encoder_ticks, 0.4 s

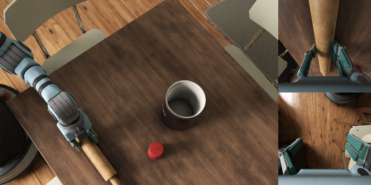R joints 31 0 66 0 -96 0, 454 -212 701, 0 0 -100, 0 100 0, 120. L joints 28 21 81 20 -94 -4, 486 341 773, 26 1 -97, 0 100 1, 42. Torso joints 302. Camera 751 300 1836, -26 25 -93, 62 79 4
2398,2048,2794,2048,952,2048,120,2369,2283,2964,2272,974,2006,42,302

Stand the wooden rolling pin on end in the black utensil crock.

2396,2049,2798,2049,951,2048,120,2396,2302,2992,2279,941,1954,33,302
